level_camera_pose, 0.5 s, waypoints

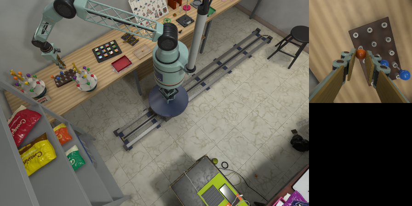R -939 1255 995, -2 100 4, 6 5 -100, 25. Base. Camera 2131, -5 91 42, 100 5 0
R265814499498600504506505400025 B500500500

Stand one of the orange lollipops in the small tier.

R267799497498600504507505400024
